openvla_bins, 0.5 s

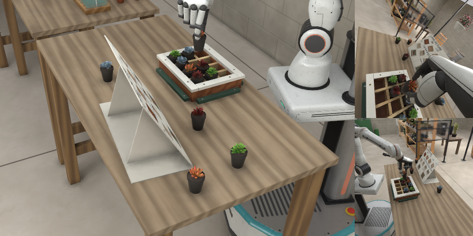R 81 -310 1596, -3 81 58, -29 55 -78, 26, tips 21 32 177, 21 98 178, 9 63 94, -14 59 84, -31 58 76. Base. Camera 914, 1 -80 -60

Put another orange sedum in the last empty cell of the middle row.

121 151 185 128 128 128 21 128 128 128 128 128 128 128 128 128 128 128 128 128 128 128 128 128 128
